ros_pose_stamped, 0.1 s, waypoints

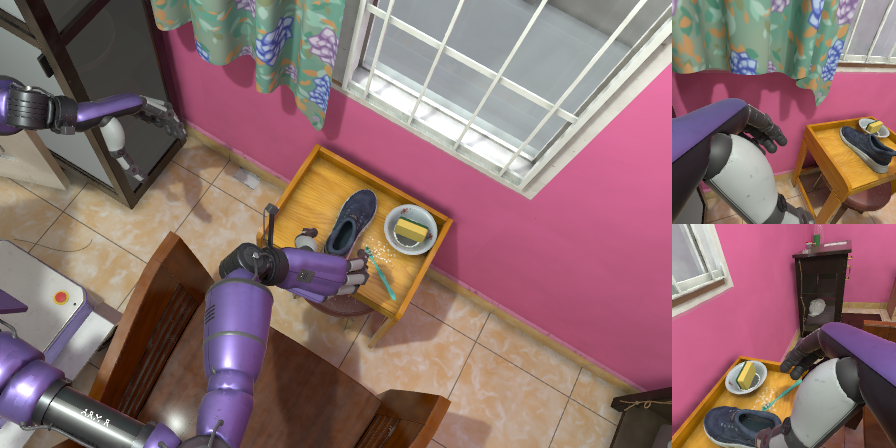R 737 -811 745, 67 4 -75, 6 -100 0, 115, tips 26 11 218, 37 152 219, 7 153 219, -22 153 212, -47 153 192. L 694 -286 789, -2 -67 -75, -100 3 0, 130, tips 26 -3 218, 37 -160 219, 7 -160 219, -22 -161 213, -48 -164 188. Camera 180 -933 2303, 36 9 -93, 50 -86 11
right_pose: {position: {x: 0.7367, y: -0.8106, z: 0.7448}, orientation: {x: -0.934, y: -0.028, z: -0.357, w: 0.013}}
right_gripper: {position: 0.1150}
right_thumb: {thumb_x: 0.0260, thumb_y: 0.0113, thumb_z: 0.2179}
right_index: {index_x: 0.0370, index_y: 0.1523, index_z: 0.2191}
right_middle: {middle_x: 0.0068, middle_y: 0.1526, middle_z: 0.2191}
right_ring: {ring_x: -0.0221, ring_y: 0.1533, ring_z: 0.2125}
right_little: {little_x: -0.0473, little_y: 0.1534, little_z: 0.1919}
left_pose: {position: {x: 0.6940, y: -0.2861, z: 0.7888}, orientation: {x: 0.649, y: -0.672, z: 0.249, w: 0.256}}
left_gripper: {position: 0.1304}
left_thumb: {thumb_x: 0.0262, thumb_y: -0.0033, thumb_z: 0.2175}
left_index: {index_x: 0.0371, index_y: -0.1597, index_z: 0.2192}
left_middle: {middle_x: 0.0071, middle_y: -0.1600, middle_z: 0.2187}
left_ring: {ring_x: -0.0220, ring_y: -0.1612, ring_z: 0.2128}
left_little: {little_x: -0.0479, little_y: -0.1638, little_z: 0.1882}

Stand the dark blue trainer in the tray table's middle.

finished: true
